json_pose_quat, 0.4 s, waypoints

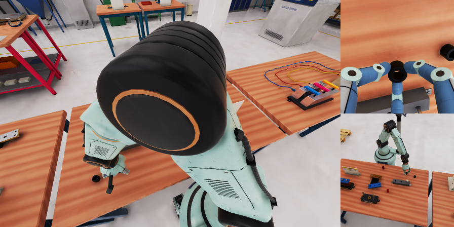R 264 361 52, 9 12 -99, 64 76 15, 23, tips 0 -20 146, 17 9 146, -17 9 146. Base. Head -20 52. Camera 40 184 658, 58 -21 -78, -35 -94 0
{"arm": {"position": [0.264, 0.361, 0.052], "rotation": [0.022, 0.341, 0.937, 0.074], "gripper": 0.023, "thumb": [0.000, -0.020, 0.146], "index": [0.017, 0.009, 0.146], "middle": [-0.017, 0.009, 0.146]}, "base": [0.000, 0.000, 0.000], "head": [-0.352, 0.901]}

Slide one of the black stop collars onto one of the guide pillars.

{"arm": {"position": [0.264, 0.360, 0.072], "gripper": 0.008, "thumb": [0.000, -0.005, 0.139], "index": [-0.001, 0.000, 0.136], "middle": [0.001, -0.001, 0.136]}}
